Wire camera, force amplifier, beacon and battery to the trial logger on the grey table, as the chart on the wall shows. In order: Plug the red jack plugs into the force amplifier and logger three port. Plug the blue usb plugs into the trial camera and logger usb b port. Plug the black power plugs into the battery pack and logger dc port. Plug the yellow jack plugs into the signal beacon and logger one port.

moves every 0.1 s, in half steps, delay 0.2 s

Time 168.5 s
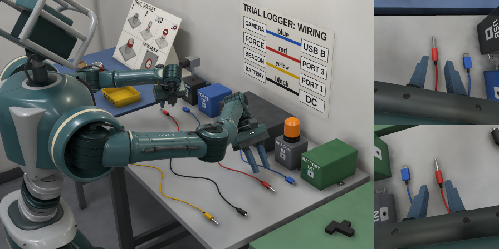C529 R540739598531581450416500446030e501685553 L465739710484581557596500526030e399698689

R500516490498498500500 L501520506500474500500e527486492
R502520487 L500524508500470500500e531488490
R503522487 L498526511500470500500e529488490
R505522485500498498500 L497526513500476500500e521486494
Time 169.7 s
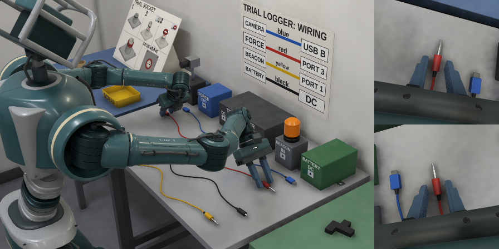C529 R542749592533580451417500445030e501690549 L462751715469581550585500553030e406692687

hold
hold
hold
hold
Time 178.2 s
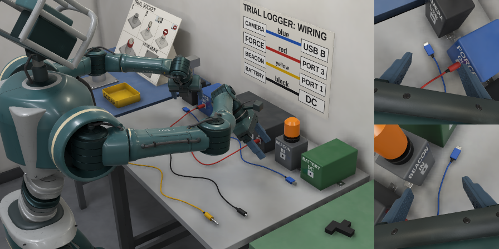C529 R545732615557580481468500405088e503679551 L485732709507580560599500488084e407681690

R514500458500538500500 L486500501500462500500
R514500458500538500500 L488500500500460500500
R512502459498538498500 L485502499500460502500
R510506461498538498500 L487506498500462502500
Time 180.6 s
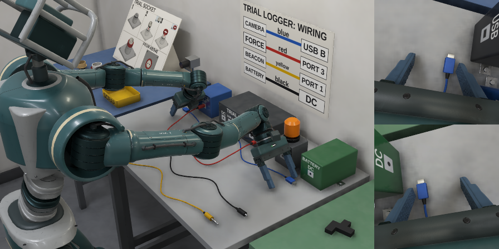C529 R556748593533579449416499446081e497687560 L477750718468580552585500552074e423689675

R502504498500500500500
R502504498500500500460 L498502502500500502460
R500504498500500500460 L498502502500500502460
R500504498500500500460 L500502502500500500460
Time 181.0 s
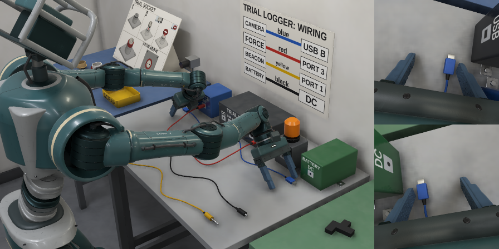C529 R556749593533579449416500445080e498688560 L477751718469580552585500552074e423690675

R502504498500500500460 L500502500500500500460
R502504500500500500460 L500502498500500500460
R502504500500500500460 L500502500500500500460
R500504500500500500461 L500502500500500500463
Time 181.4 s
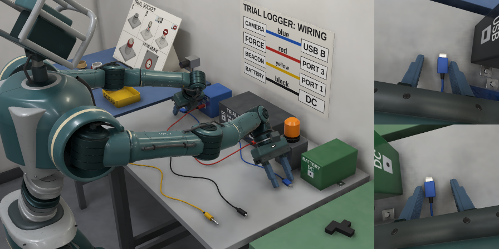C529 R556749593533579449416500445044e498688559 L477751718469579552585500552041e423690675

hold
hold
hold
hold
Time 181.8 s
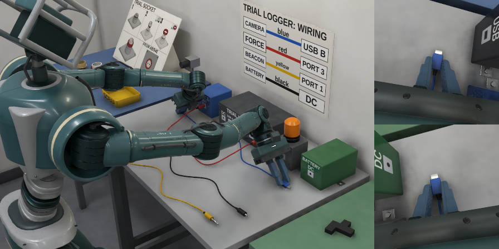C529 R556749593533579449416500445017e498688560 L477751718468579552585500552017e422690675

hold
R498494498500496500500 L500490498500504500500
R495480497500492500500 L495474497500508500500
R492460500500484500500 L491452498500516500500
R485450505500478500500 L489442498500522500500
R478458521500474500500 L490454502500530500500
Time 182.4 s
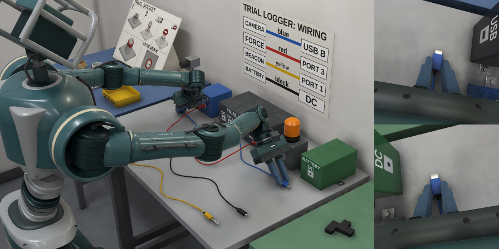C529 R556747592535579450418500443017e499687556 L476749718470579553587500549017e420689678

R475472538500470500500 L493472507500534500500
R473480548500468500500 L496482511500538500500
R472482553500466500500 L497486513500538500500
R470482553500466500500 L497488513500538500500
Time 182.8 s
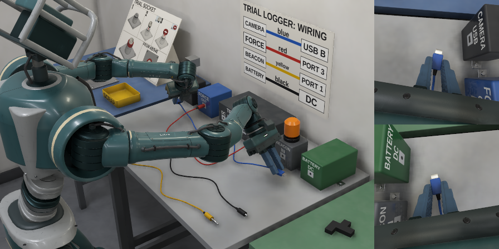C529 R551739596544579457430500429017e503683550 L475739718482579558595500531017e410685687

R470484555500468500500 L498488513502540500500
R470484555500468500500 L498488511502540500500
R469486557500466500500 L498490511500538500500
R466490562500464500500 L497492513500538500500
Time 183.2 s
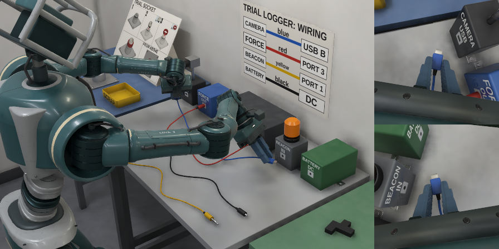C529 R545735607553579469449500414017e503681551 L474736720499579561600500502017e401683693

R463494567500462500500 L495496513500536500500
R457498572500462500500 L493500514500534500500
R456500574502460500500 L493502514500534500500
R454502575502460500500 L493502514500536498500
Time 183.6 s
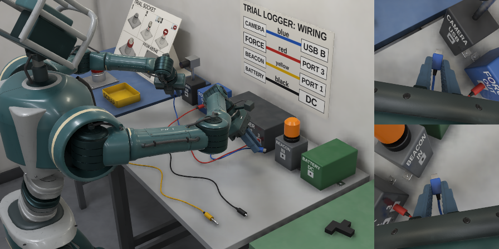C529 R538733620559579483473500404017e502680555 L473735722515579560597500475017e391681697

R454502575500460500500 L494502511500536498500
R454502577500462500500 L494502511502534500500
R456502574500462500500 L494502511502534500500
R454502575502460500500 L492502512500534500500
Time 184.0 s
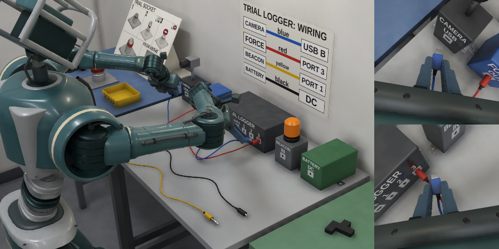C529 R528733636562579501502500400017e499680561 L472735725530579553587500451017e381681700

R454502573502460500500 L492500512500534498500
R459508570500462500500 L496506511500534498500
R470516561500462500500 L502516512500534500500
R493528546502468500500 L513528514500530500500
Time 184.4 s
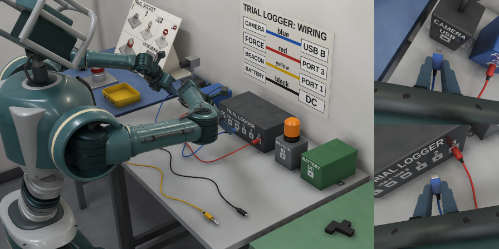C529 R518733651559579519530500405017e495680567 L470735727543579545572500431017e373680701

R512532530502476500500 L521532514500524500500e514504499
R518524519500486500500 L523524512500514500500e518502498
R515514511500494500500 L518510509
hold
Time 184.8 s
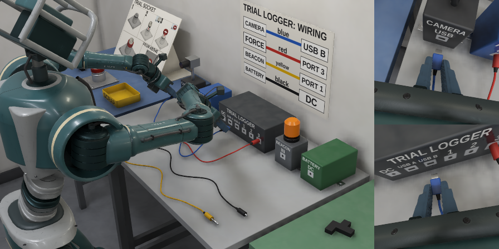C529 R516738662553578532551500414017e493683570 L472741730551579534556500417017e371680701

L502502502500500500500
L500500500
hold
hold
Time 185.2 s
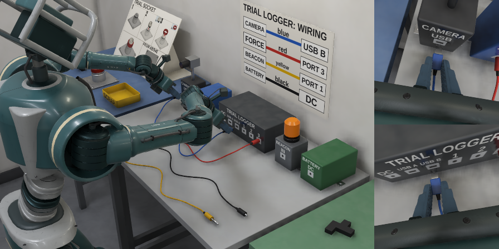C529 R518740663552579533553500415017e492683571 L475742731552579533554500416017e374681701

hold
R507498505500498500500 L505500505500502500500
R514498507 L510500510
R517498511500498500500 L515500511500502502500
R516498509 L516500509500502502500
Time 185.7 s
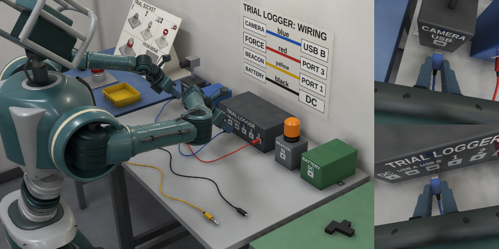C529 R519740664552579533554500416017e492683571 L475742732552579533553500415017e374681701

R516498509 L516500509
R517498511 L517498511
R521496514 L521494514
R526494515 L526494515
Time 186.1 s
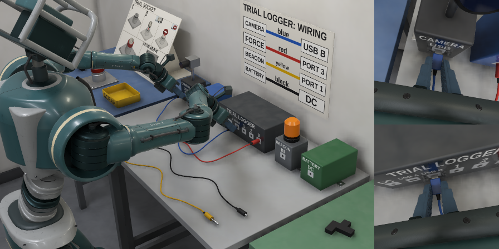C529 R521740666551579533554500416017e491683573 L478742734552579532552500415017e378681700

R526494515 L525494513
L518494511
R516494509 L514494507503500493500
R511496506 L509496504
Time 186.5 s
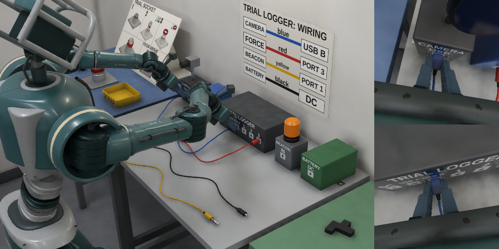C529 R523740667550580532554500416017e489683575 L479742735550581532552501415017e381681699

R504498501 L502498500
R500500498 L497498496
R497500496 L497498496
L497498496
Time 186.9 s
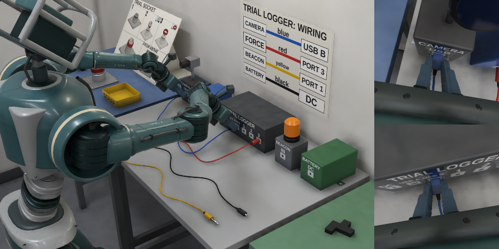C529 R523740666551579533554500416017e490683574 L479742735552579532552501415017e380681700

hold
hold
R500498498498500500514 L498498498500500500514
L498496498
R495490497500506500500 L493486497500496500500
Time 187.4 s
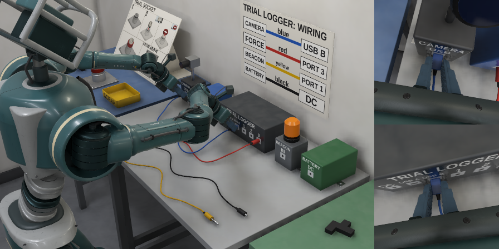C529 R523740666552578534555500416017e490683574 L479743735552579532552500415017e379682700

R490482492500512500500 L489476496500488500500
R485468477500520500500 L477460486500478502500
R483462455498530502500 L466452472498470502500
R487470427498536502500e526476468 L458464455498464502500
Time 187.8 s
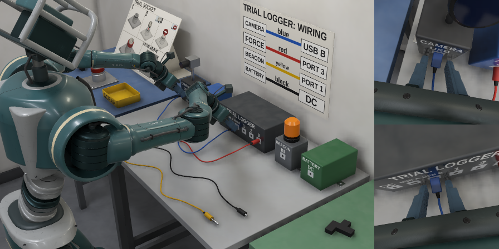C529 R522738666553579531551500414031e490682574 L478740734551579534555500417031e378681700

R493486407498538502500 L456482446498462502500
R499498394498538502500 L455496438498462502500e494494501
R500500392498540502500 L454500436498460502500
R500502390498540502500 L454502434496460503500
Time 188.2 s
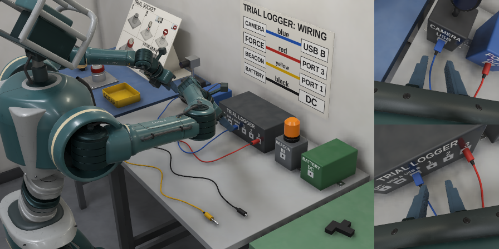C529 R519732652558579518530500404031e495678568 L470732726541580545574500432031e373678701

R500502388498540502500 L455504432496462501500
R500502388498538502500 L453504430498462502500
R500502388501538504500 L453504430498460502500
R500504388501540504500 L455504430496460503500
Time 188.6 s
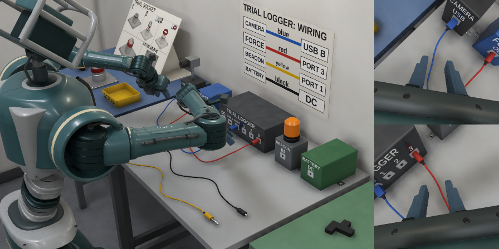C529 R519732629560580501502500400031e502679555 L461732712527581553589500455031e374678701

R498502388498540502500e515492434 L455504430496460503500
R496502389498540502500e514476436 L453504430496462503500
R498500390498540502500e512464436 L453502430496462501500e535502493
R498502390498540502500e509460435 L455502428498462500500e540488494
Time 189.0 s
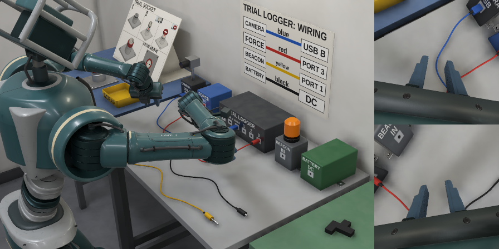C529 R519732606557581486475501403031e505679541 L451732697510581557598500482031e379681700

R498502390500538502500e504466430 L457502427498462500500e545480493
R497504393501538504500e499484427 L457506429496462503500e547482490
R494510401501538504500e494500432 L459510437496462503500e541484492
R495520427500536502500 L470520451498464500500e537488490
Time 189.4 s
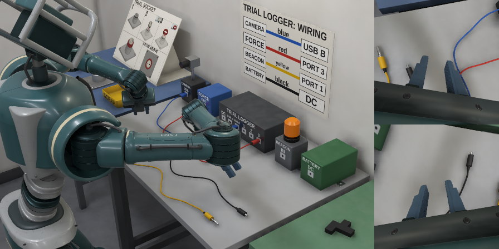C529 R519732583550582471449501414031e507672527 L442732683496582556600499510031e386679699

R497530456498530502500 L480530469498468500500e527494492
R498530478498522502500 L489530484496478501500e515500495
R498522492500514500500 L497522495498486500500e511500496
R498512498 L500512498e506496499
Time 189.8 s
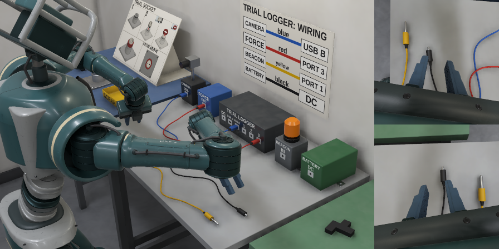C529 R518736567540583460429500429031e506673516 L435736673481583552594499535031e393677697

R500504500500502500500
hold
hold
R501508496500502500500 L496514503498492500500e500498500
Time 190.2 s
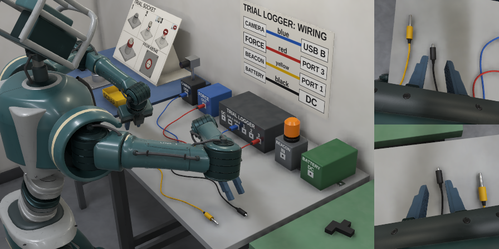C529 R518739566537583458425500434031e506675517 L434739672478584550591500540031e395676697

R504518489500506500500 L493526507498484500500e502494500
R505528483500508502500 L490536510500478500500e500502500
R509532482500508502500 L488540513500478500500
R511534482 L487540515500486500500
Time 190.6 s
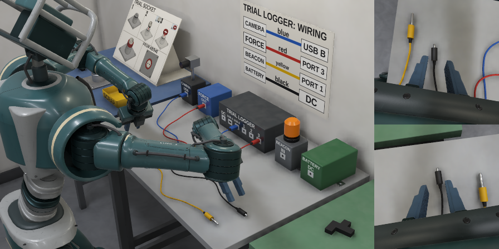C529 R518741565536583457423500436031e506676516 L434742673475584548589500545031e395676697

R511530483 L489534517500494500500
R509524486 L492524512
R506516491 L496516509
R503508495 L497508505
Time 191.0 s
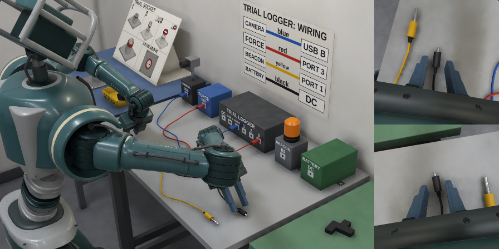C529 R520747561534583456421499439031e505678514 L431749676470584546584500555031e393679697

hold
hold
R502506498498500500469 L497508505500500500469
hold
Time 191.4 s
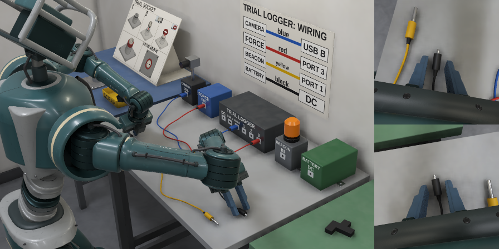C529 R521749560534583456421500438031e505679513 L430751676470584545584500555031e393679697

hold
R499506496500500500500
hold
hold
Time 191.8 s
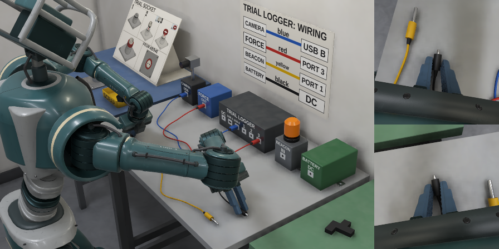C529 R521749561534583456421500438013e505679514 L430751676470584545583500555013e392679697

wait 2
R502494498498496500500 L501494504500504500500
R502482498498492500500 L501478504500510500500
R504462501500486500500 L507454503500516500500
R509450504500478500500 L515442501500522500500
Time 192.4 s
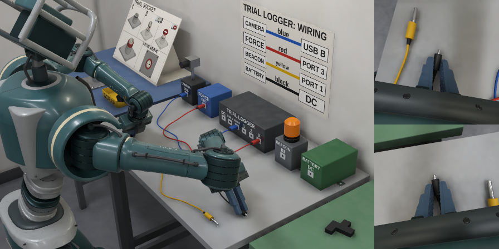C529 R521749560535583456422500438012e505679513 L430751677470584545584500554012e392679697

R520456510500472500500 L531452502502528502500
R530468516500466500500 L547470501502534502500
R537478521500464498500 L560482502500536500500
R539480521500462498500 L562486502500538500500e525476493
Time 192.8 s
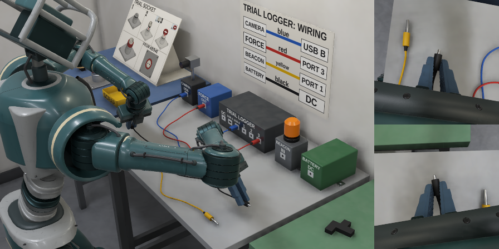C529 R523740561541583462432500427012e505674510 L434741677478584550591500541012e392674698

R539480521500462500500 L564486501500538500500e527478491
R538482519500462500500 L566486501500538500500
R538486519502462500500 L566490501500538500500
R539490521502462498500 L567492501500538498500
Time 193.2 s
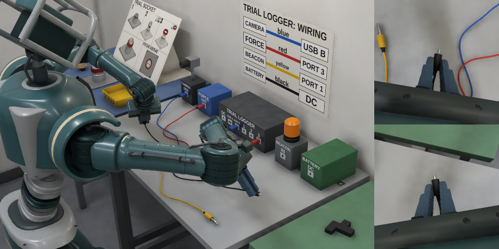C529 R531736566550583474454499411012e505671507 L446737678491584554599501514012e397670696

R541492522500464498500e498486488 L569496500500538498500
R541496522500466500500 L571498500500538498500
R542500524500466500500 L573500499500538500500
R541502522502466500500 L573500499500536500500
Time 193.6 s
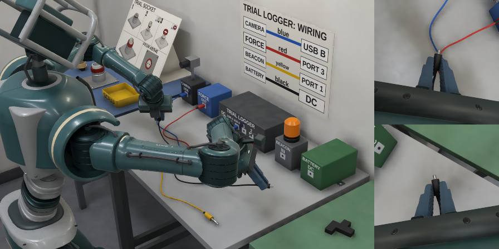C529 R539733570555583488480500402012e504669504 L461736678507584554599501487012e402668694

R541502522502466500500 L573500499500536498500
R541502522500466500500 L573502497500538498500e522496487
R541500522500466498500 L573502497500538498500e522496487
R539502523500466498500 L573500497500538500500e518494488
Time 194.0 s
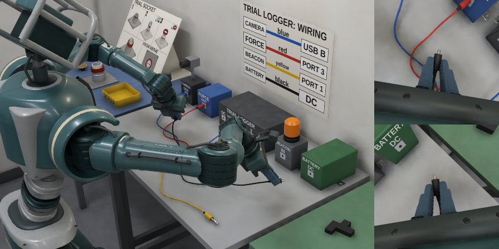C529 R548734575556583503505500400012e503668502 L476736678521584551592501461012e406668692

R539502521502468500500 L571500498500536500500
R539502523502466500500 L571502498500536498500
R537506521500466500500 L565508499500536498500
R535518521500468500500 L560518502500536498500
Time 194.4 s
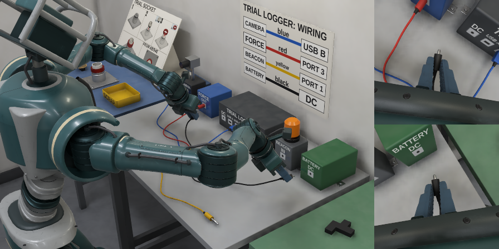C529 R556734580554583516529500404012e503669502 L492736677534584543578501437012e411667689

R533526522500474500500 L549526508500530498500
R529532521500478500500 L537532511500524500500
R522522516500486498500e507504523 L525526511500514500500
R512512510 L514512509
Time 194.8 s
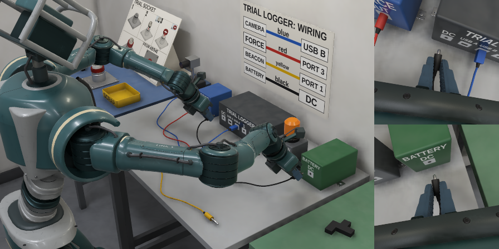C529 R564737584549583528549500413012e504670505 L504739678544583533560500420012e414670687

R507502505 L507504505
hold
hold
hold
